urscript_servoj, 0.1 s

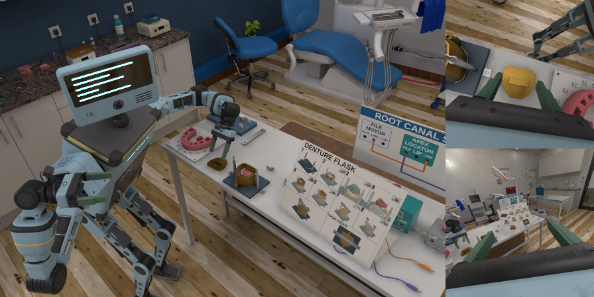R joints 50 61 59 138 -78 83 11, 326 -369 1274, 87 48 -7, 48 -86 13, 110. L joints 83 69 -50 116 -69 88 -67, 398 266 928, -19 -50 -85, -93 37 0, 70. Torso joints 387. Base. Camera 987 -943 1969, -34 72 -61, 93 35 -9
servoj([0.8643, 1.0590, 1.0313, 2.4081, -1.3529, 1.4520, 0.1903]) # right
rq_move(0) # right
servoj([1.4451, 1.1958, -0.8765, 2.0307, -1.1974, 1.5378, -1.1616]) # left
rq_move(92) # left
set_torso([0.387])
set_base([0.000, 0.000, 0.0000])

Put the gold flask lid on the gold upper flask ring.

servoj([1.4401, 1.1954, -0.8788, 2.0304, -1.2039, 1.5337, -1.1627]) # left
